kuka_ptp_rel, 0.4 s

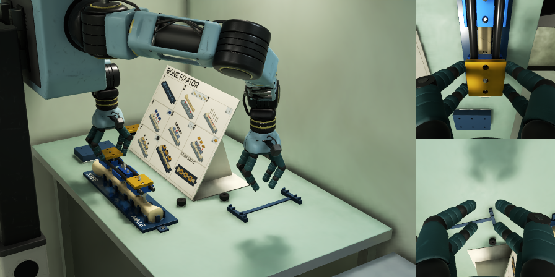R joints 90 59 -123 106 -100 59 63, 423 -279 140, 0 0 -100, -97 23 0, 24, tips 18 -20 131, 19 21 131, -19 20 131, -19 -20 131. L joints 65 53 -119 136 -139 70 -85, 225 162 103, 0 0 -100, -100 1 0, 46, tips 19 31 130, 19 -32 131, -19 -31 131, -19 32 131. Torso joints 909. Base. Camera -403 -1366 795, 49 79 -37, 85 -53 0

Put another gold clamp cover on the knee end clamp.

R: PTP_REL {A1 -0.03, A2 0.00, A3 -0.01, A4 0.02, A5 -0.05, A6 -0.03, A7 0.05}
R: GRIP(25.0)
L: PTP_REL {A1 -0.28, A2 -0.74, A3 -0.83, A4 -1.38, A5 -0.68, A6 -1.09, A7 0.28}
L: GRIP(31.1)
